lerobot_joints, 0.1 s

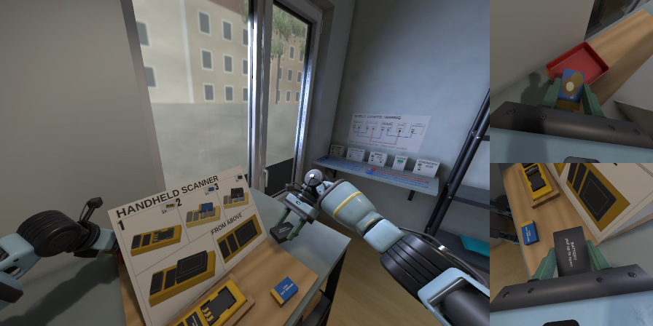R joints 100 29 -48 45 -84 103 -89, 633 -256 88, -16 63 -76, 97 24 -1, 55. L joints 95 45 -60 89 54 -66 -160, 698 279 97, 64 -13 -76, -31 -95 -10, 39. Torso joints 377. Base. Camera 216 -20 501, 92 -21 -33, -22 -98 0
{"right_j1.pos": 100.5, "right_j2.pos": 29.4, "right_j3.pos": -47.5, "right_j4.pos": 45.0, "right_j5.pos": -83.8, "right_j6.pos": 102.9, "right_j7.pos": -89.2, "right_grip.pos": 50, "left_j1.pos": 95.3, "left_j2.pos": 44.9, "left_j3.pos": -59.5, "left_j4.pos": 88.9, "left_j5.pos": 54.4, "left_j6.pos": -65.6, "left_j7.pos": -160.4, "left_grip.pos": 36, "t1.pos": 377.1, "forward.pos": 0.0, "left.pos": 0.0, "turn_left.pos": 0.0}

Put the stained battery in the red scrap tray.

{"right_j1.pos": 100.4, "right_j2.pos": 29.4, "right_j3.pos": -47.5, "right_j4.pos": 45.2, "right_j5.pos": -83.8, "right_j6.pos": 102.9, "right_j7.pos": -89.1, "right_grip.pos": 41, "left_j1.pos": 96.7, "left_j2.pos": 38.1, "left_j3.pos": -59.3, "left_j4.pos": 77.8, "left_j5.pos": 54.9, "left_j6.pos": -63.4, "left_j7.pos": -161.0, "left_grip.pos": 27, "t1.pos": 377.2, "forward.pos": 0.1, "left.pos": 0.0, "turn_left.pos": 0.0}
